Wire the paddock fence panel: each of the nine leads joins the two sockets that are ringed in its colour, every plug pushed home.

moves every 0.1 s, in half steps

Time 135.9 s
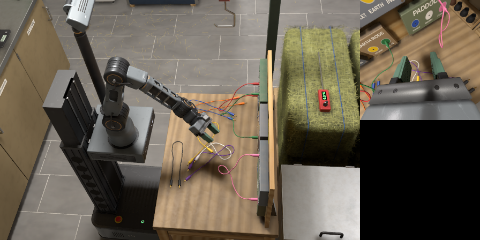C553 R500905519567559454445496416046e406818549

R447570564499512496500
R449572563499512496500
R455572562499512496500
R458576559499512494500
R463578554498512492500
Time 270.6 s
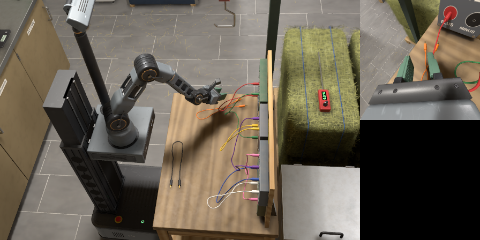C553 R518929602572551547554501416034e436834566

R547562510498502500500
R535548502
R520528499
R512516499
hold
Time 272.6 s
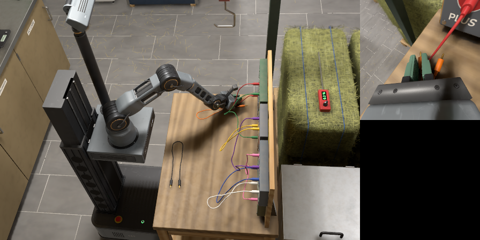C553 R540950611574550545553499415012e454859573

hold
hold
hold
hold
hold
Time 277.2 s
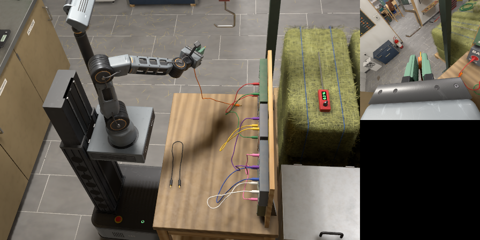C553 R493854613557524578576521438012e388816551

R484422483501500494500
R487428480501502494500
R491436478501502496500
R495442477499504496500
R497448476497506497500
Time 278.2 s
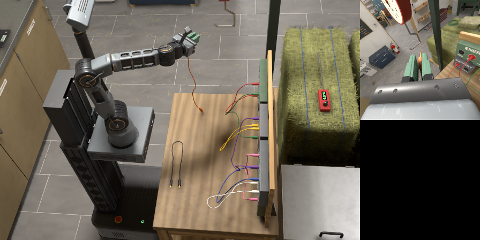C553 R490825599565521573572514432012e374817549

R505472468498510499500
R505476470498510500500
R505478470498510500500
R505482470498510500500
R505486468498510500500
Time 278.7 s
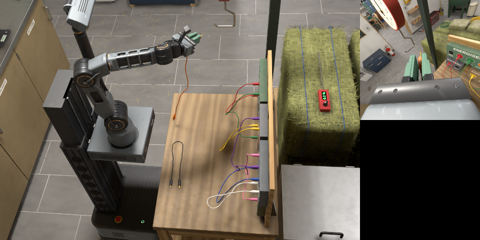C553 R491818591572522566565513425012e372817549

R505488468499510502500
R507490470499510502500
R508492472499510502500
R508492472499510502500
R507492470499510502500
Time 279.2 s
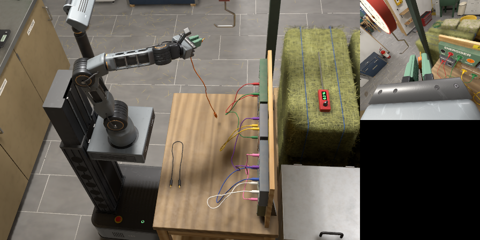C553 R493816583577525559558513419012e371817550

R508494472499510502500
R510496471499510502500
R510496471499510504500
R508498473499508504500
R507498476499508502500
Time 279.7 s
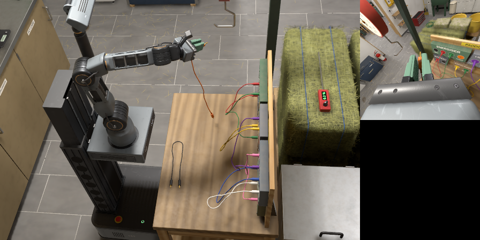C553 R495814575581528552550514415012e372817551

R506500480500508502500
R505500487
R502500491499502502500
R503500495
R501500498500502500500
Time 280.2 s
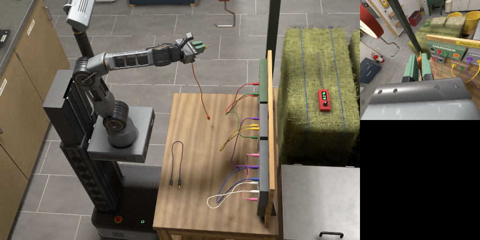C553 R496814572582529549547514413012e372817552

hold
hold
hold
hold
hold
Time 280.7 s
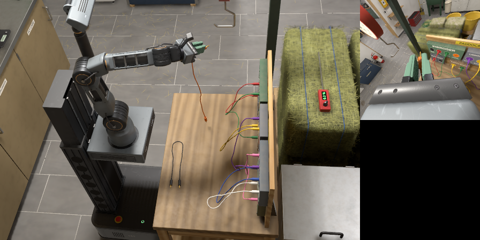C553 R496814572583529548546514412012e372817552

hold
hold
hold
hold
hold
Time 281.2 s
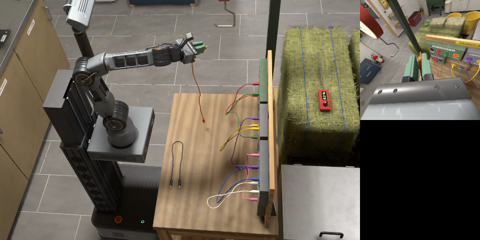C553 R496814572583529548546514412012e372817552

hold
hold
hold
hold
hold
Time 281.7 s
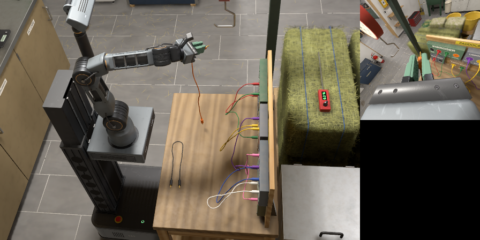C553 R496814572583529548546514412012e372817552

hold
hold
hold
hold
hold
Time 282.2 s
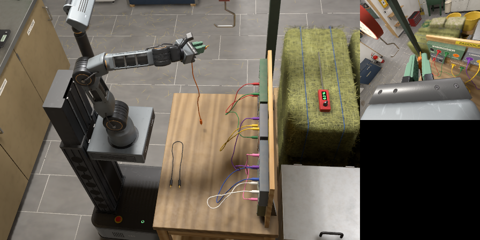C553 R496814572583529548546514412012e372817552

hold
hold
hold
hold
hold
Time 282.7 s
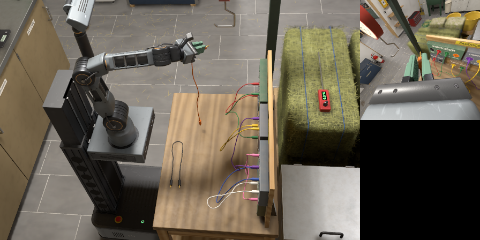C553 R496814572583529548546514412012e372817552

hold
hold
hold
hold
hold
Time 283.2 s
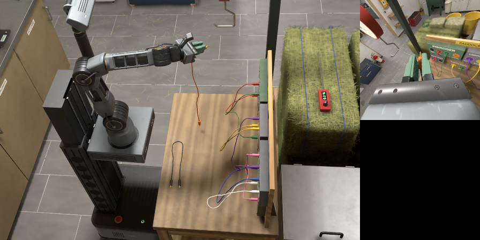C553 R496814572583529548546514412012e372817552

hold
hold
hold
hold
hold
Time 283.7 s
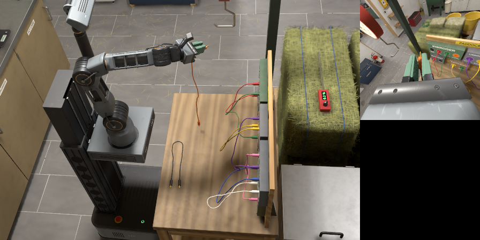C553 R496814572583529548546514412012e372817552

hold
hold
hold
hold
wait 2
R498506482500504500500
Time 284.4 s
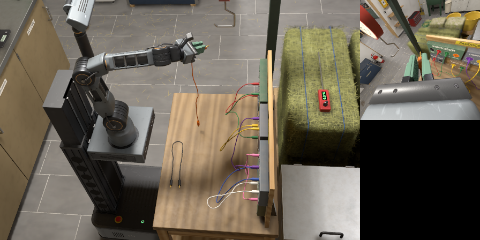C553 R496814572583529548546514412012e372817552

R497514462500510500500
R499522443501516498500
R501528432501520498500
R503534423500522500500
R503538415500524502500
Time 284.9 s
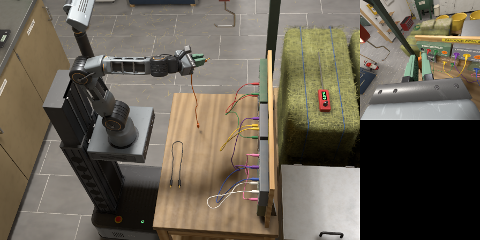C553 R495821556589528536533514407012e369818555

R506546408500526502500
R510552403501528504500
R515560406501526506500
R519568412502524508500
R524574418502522510500
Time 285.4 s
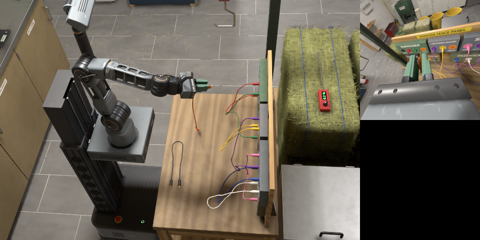C553 R498835532594531515510516402012e374817557

R528578426503520512500
R534582435503516512500
R538586442503514512500
R542590449503512514500
R543592457503510514500
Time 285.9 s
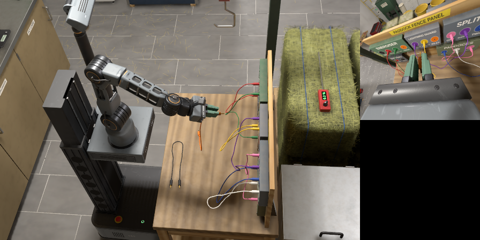C553 R507858514591541503494520402012e389816550

R543594465501506514500
R545594471501506514500
R552592476499504513500
R561586480498504511500
R568572484497502505500
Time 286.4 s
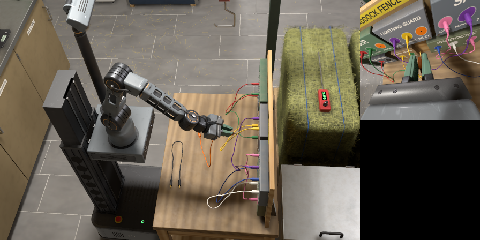C553 R521883506585552498487519403012e410820540

R573556489494500501500
R568532492494500499500
R554510496493500497500
R534498496495500495500
R516496498
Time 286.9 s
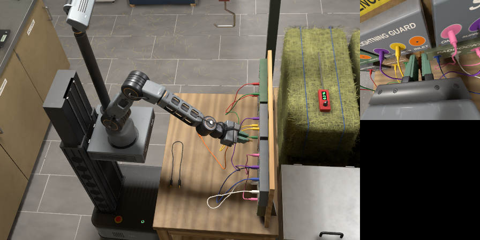C553 R537891504586552496487514402012e425827535

hold
R502498500
hold
hold
hold
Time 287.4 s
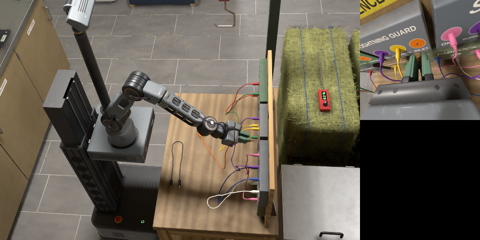C553 R538891504586551496487514402012e426827535

hold
hold
hold
hold
hold
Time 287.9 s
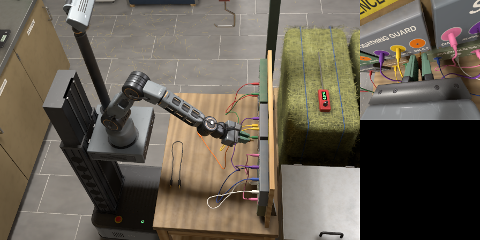C553 R538891504586551496487514402012e425827535

hold
hold
R513496501500496500500
R523492503
R523494503
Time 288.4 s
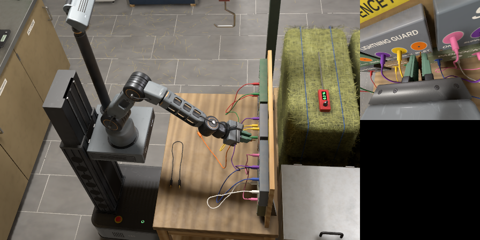C553 R540890504586551497489514402012e427828535

R516498500
R516498498500498500500
R516500498
R514500497500500500500
R508500500
